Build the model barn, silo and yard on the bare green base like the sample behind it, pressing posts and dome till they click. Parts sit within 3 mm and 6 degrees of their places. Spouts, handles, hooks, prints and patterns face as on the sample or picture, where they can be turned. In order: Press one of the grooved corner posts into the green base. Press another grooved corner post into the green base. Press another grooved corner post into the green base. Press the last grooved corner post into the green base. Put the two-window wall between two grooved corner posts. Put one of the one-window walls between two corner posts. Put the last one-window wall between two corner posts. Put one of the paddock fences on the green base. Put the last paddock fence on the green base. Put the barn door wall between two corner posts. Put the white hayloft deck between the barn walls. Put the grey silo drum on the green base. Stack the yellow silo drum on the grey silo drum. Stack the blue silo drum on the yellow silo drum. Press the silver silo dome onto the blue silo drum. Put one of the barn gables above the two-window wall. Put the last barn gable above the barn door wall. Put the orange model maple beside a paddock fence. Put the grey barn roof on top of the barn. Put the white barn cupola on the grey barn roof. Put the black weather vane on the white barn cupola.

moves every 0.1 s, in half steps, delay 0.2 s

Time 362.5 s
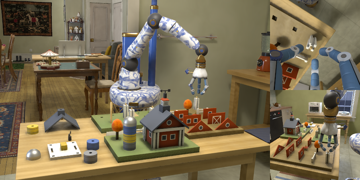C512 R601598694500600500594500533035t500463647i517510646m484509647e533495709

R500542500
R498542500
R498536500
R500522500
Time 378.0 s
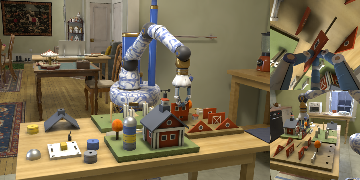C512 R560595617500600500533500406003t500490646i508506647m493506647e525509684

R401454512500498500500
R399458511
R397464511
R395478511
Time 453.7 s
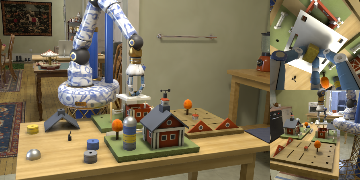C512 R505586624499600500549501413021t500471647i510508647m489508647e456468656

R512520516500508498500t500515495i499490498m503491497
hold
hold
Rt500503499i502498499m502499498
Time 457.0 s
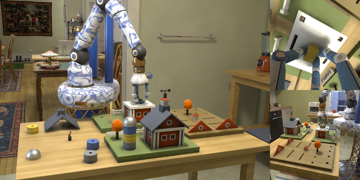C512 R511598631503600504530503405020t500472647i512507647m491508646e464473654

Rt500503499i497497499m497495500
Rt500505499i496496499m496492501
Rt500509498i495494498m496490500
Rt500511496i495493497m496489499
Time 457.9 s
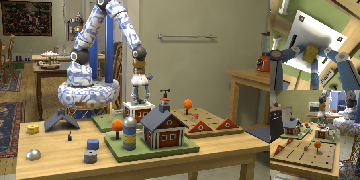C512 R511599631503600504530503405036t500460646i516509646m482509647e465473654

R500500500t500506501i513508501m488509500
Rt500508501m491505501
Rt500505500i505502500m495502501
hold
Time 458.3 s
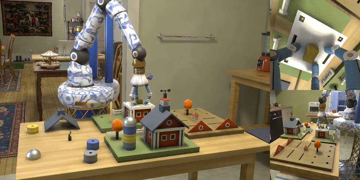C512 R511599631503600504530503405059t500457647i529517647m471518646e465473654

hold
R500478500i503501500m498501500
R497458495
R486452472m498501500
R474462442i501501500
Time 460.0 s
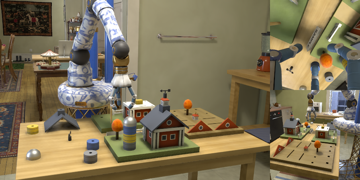C512 R488591578502600502530502405064t500460647i535520647m466520646e456478632

R458512399496502499500
R460520401e498550445
R459532405496500501500
R461542407
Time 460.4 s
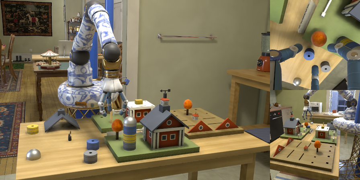C512 R479593557502600502529501404064t500460647i535520647m466520646e454487620

R462550412
R464554414
R464558414496500499500
R468558418
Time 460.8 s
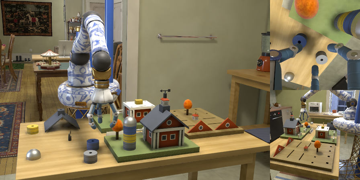C512 R471601538501600501529500404064t500460647i535520647m466520646e452501607

R477552440
R487544464
R496526485
hold
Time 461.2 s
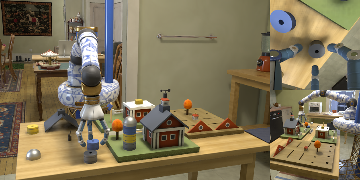C512 R464612522501600500529500404064t500460647i535520647m466520646e448521596

R500500500
hold
R500502500
R500512498500500502500
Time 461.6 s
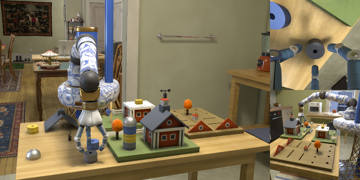C512 R463616520501600499529499404064t500460647i535520647m466520646e448525595

R500526498
R498536498
R498534500
R500522500
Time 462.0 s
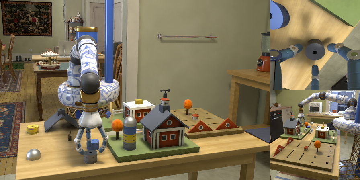C512 R463618519500600499529499404064t500460647i535520647m466520646e448527594

hold
hold
hold
Rt500505500i496497500m504497500
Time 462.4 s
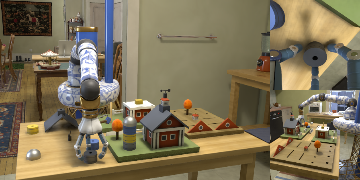C512 R463623519500600499529499404064t500460647i535520647m466520646e448530594

hold
Rt500505500i495497500m504498500
Rt500505500i495498500m504498500
Rt500505500i495498500m504498500
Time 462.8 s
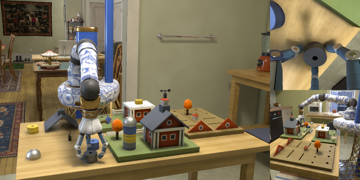C512 R463623519500600499529499404056t500464647i532518647m469518646e448530594

Rt500505500i495498500m504498500
Rt500502500i499500500m504498500
Rt500507498i491494497m509495497
Rt500520492i475485487m525486488
Rt500532483i462478474m537478475
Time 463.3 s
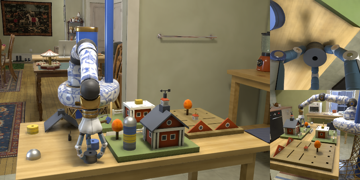C512 R463623519500600499529499404047t500469647i528516647m473516647e448530594

Rt500534482i459477471m540477472
Ri460477472
Rt500532483
hold
R500500500
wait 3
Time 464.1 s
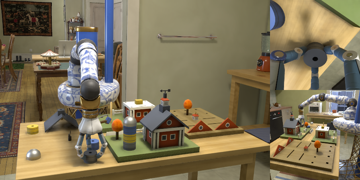C512 R463623519500600499529499404043t500472645i526515646m473515646e448530594

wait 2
R500496500
R500494500
R500490500
R499486504
R503470523
R505452547
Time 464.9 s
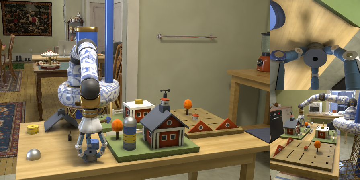C512 R463622519500600499529499404043t500472645i526515646m473515646e448530594

R508440572
R509440588500500500500
R512440597m540479472
R511440601
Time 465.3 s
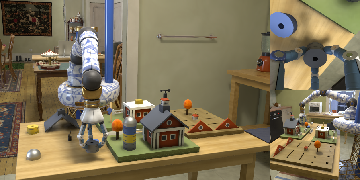C512 R464614528500600499529498404043t500472645i526515646m473515646e449514599

R512442599
R512444599
R511446601
R511452605
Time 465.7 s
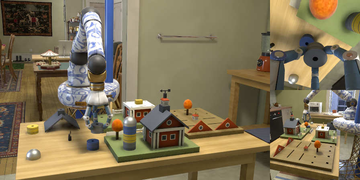C512 R467602548501600498530498404043t500472645i526515646m474516646e450492613

R513460607
R512466609
R512470609
R512472609
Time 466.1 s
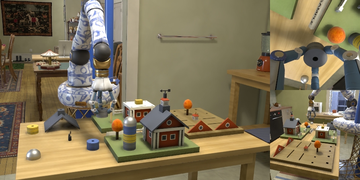C512 R469592569500600498530498405043t500472645i526515646m474516646e449477629

R514474609
R514476611
R514482611502500502500
R513488607
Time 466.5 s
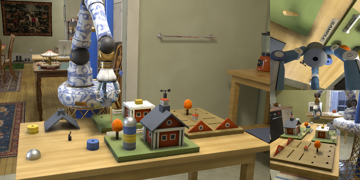C512 R472587592500600498530498404043t500472645i526515646m474516646e445468646

R510502584
R506514555
R504514525
R503506508i460478472m540478472
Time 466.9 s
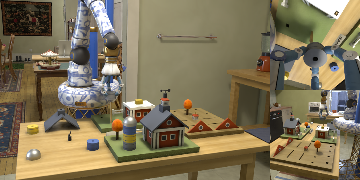C512 R474585613499600497530498405043t500472645i526515646m474516646e440464659

hold
hold
R500508498
R498518500502500498500
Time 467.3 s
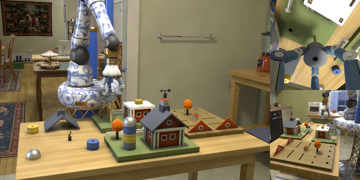C512 R475587617499600498530499404043t500472645i526515646m474516646e440464659

R498522500
R500520500500500500500
R500512500
hold
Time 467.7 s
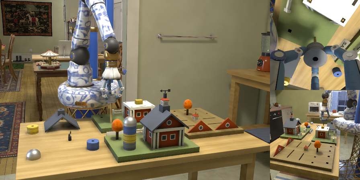C512 R475590617500600499530499404043t500472645i526515646m474516646e442464657

R500500500
hold
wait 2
R500516500
R500534500
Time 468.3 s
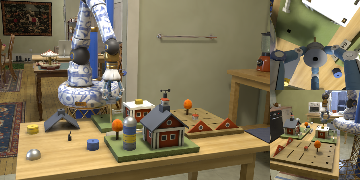C512 R475591617499600499530499404043t500472645i526515646m474516646e443465656

R500550500
R500556500
R498558500
R498558500
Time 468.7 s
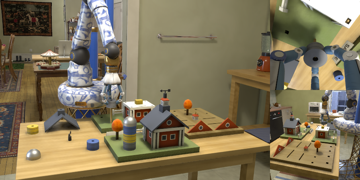C512 R475598617499600499530499404043t500472645i526515646m474516646e447467651

R498560502
R500558502
R500548500
R500534500
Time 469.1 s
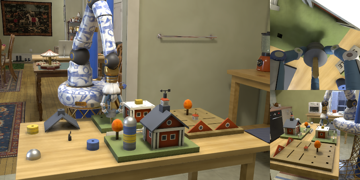C512 R475610617499600499530499404043t500472645i526515646m474516646e455473642

R500518500
hold
Rt500531484i459479472m541479472
hold
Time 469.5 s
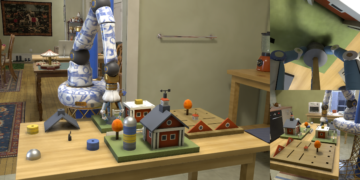C512 R475618617499600499530499404043t500472645i526515646m474516646e460478637

Rt500512495i475487488m525487488
Rt500485500i513507500m487507500
Rt500479499m487507499
Rt500478499i513508499m488509499
Rt500495500i507504500m493505500
Rt500507501i500500501m501500501
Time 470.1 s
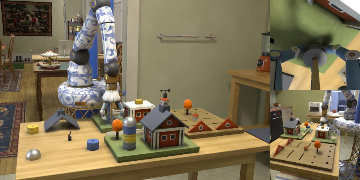C512 R475618617500600499530499404061t500460645i532519646m467519645e460478637

Rt500510502i496498502m504497502
Ri496497501
hold
hold
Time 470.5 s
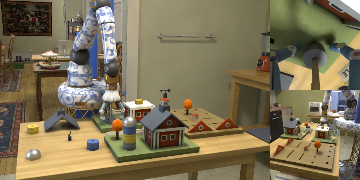C512 R475618617500600499530499404069t500458646i537522646m463522646e460478637

Rm501499500
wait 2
R500484500
R500468500
R498452500
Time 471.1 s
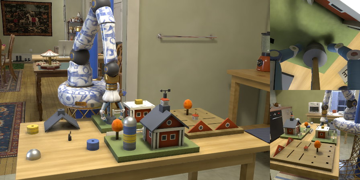C512 R475618617499600499530499404063t500461647i535520647m466520647e460478637

R498442500
R496420499
R494402497
R487390494
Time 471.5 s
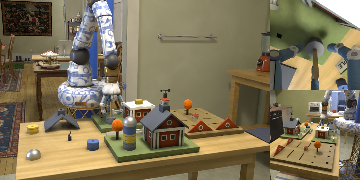C512 R475609616500600499530499404063t500461647i535520647m466520647e454472643

R476392486
R451420475
R427458463
R408496454
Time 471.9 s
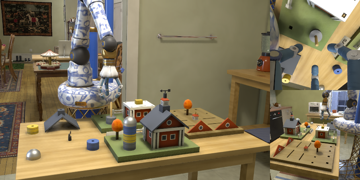C512 R471585615500600498530498405063t500461647i535520647m466520647e440464658

R398518453
R394528454
R392532454
R391532458
